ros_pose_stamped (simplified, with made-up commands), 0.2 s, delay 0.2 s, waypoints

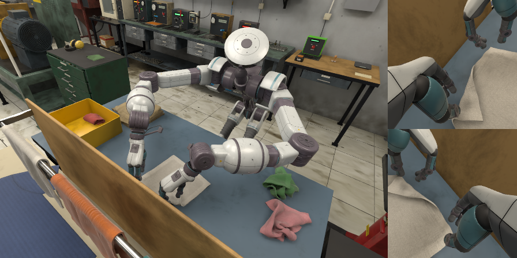R 941 -85 68, 0 1 -100, 88 47 1, 29, tips 21 33 153, 30 83 154, 6 83 154. L 936 114 61, -1 0 -100, -89 45 1, 28, tips 21 -34 153, 30 -82 155, 6 -83 154. Base. Camera 1312 462 825, -65 -45 -61, -60 80 5
right_pose: {position: {x: 0.9414, y: -0.0849, z: 0.0684}, orientation: {x: -0.514, y: -0.858, z: -0.006, w: 0.001}}
right_gripper: {position: 0.0294}
right_thumb: {thumb_x: 0.0212, thumb_y: 0.0331, thumb_z: 0.1533}
right_index: {index_x: 0.0298, index_y: 0.0829, index_z: 0.1545}
right_middle: {middle_x: 0.0055, middle_y: 0.0830, middle_z: 0.1545}
left_pose: {position: {x: 0.9359, y: 0.1143, z: 0.0614}, orientation: {x: 0.525, y: -0.851, z: -0.002, w: 0.004}}
left_gripper: {position: 0.0283}
left_thumb: {thumb_x: 0.0208, thumb_y: -0.0338, thumb_z: 0.1533}
left_index: {index_x: 0.0295, index_y: -0.0824, index_z: 0.1547}
left_middle: {middle_x: 0.0058, middle_y: -0.0826, middle_z: 0.1544}
base: {forward: 0.0000, left: 0.0000, turn_left: 0.000}

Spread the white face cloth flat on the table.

right_pose: {position: {x: 0.9410, y: -0.0909, z: 0.0842}, orientation: {x: -0.552, y: -0.834, z: -0.006, w: 0.001}}
right_gripper: {position: 0.0361}
right_thumb: {thumb_x: 0.0212, thumb_y: 0.0299, thumb_z: 0.1533}
right_index: {index_x: 0.0298, index_y: 0.0862, index_z: 0.1545}
right_middle: {middle_x: 0.0055, middle_y: 0.0863, middle_z: 0.1545}
left_pose: {position: {x: 0.9353, y: 0.1231, z: 0.0769}, orientation: {x: 0.562, y: -0.827, z: -0.003, w: 0.001}}
left_gripper: {position: 0.0343}
left_thumb: {thumb_x: 0.0214, thumb_y: -0.0305, thumb_z: 0.1533}
left_index: {index_x: 0.0295, index_y: -0.0851, index_z: 0.1547}
left_middle: {middle_x: 0.0058, middle_y: -0.0853, middle_z: 0.1544}
base: {forward: 0.0001, left: 0.0003, turn_left: 0.000}
